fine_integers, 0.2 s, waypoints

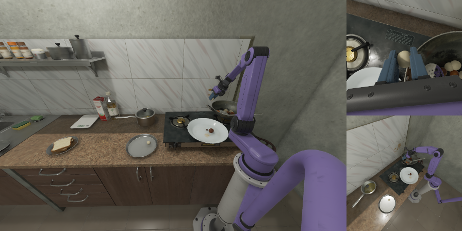R 412 -353 1077, 51 -17 -84, -32 -95 0, 25. Camera 42 476 1448, 59 -61 -53, -72 -70 0
41244,-35320,107745,28962,-4707,8463,2507

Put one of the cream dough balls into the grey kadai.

38996,-39983,107150,28685,-5712,8272,2498
